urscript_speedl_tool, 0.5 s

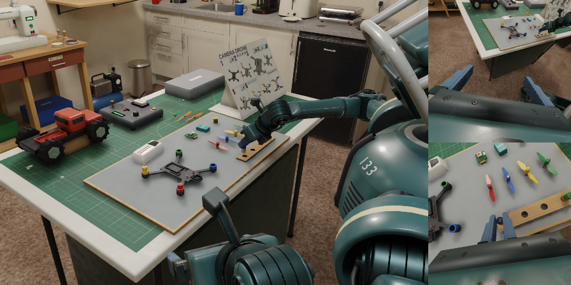R 108 598 1077, -43 77 47, 73 0 68, 15. L 1 405 394, -27 58 76, 94 1 33, 110. Base. Camera 674, 0 48 87, 100 -1 0

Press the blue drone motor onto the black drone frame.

speedl(in_tool([0.004, -0.183, -0.039, 0.26, 0.00, -0.32]), a=5) # right
rq_move(255) # right
speedl(in_tool([0.000, 0.000, 0.000, 0.00, 0.00, 0.00]), a=5) # left
rq_move(0) # left
set_base([0.000, 0.000, 0.000])
